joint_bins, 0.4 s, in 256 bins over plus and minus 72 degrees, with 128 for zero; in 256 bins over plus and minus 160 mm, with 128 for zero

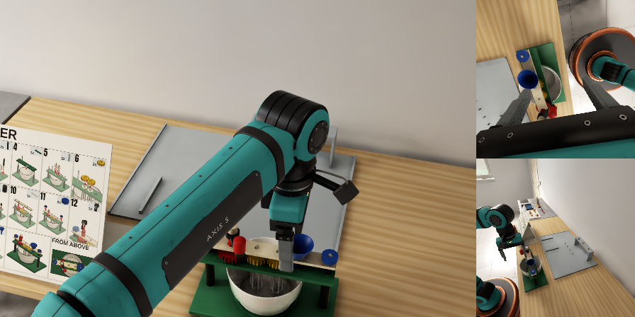R joints 20 -19 102 -3 96 -116, 427 -143 1108, 1 -6 -100, -99 -10 -1, 90. Base. Camera -219 -282 1801, 74 26 -62, 33 -94 0

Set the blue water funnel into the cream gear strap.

132 126 127 130 132 124 209 128 128 128
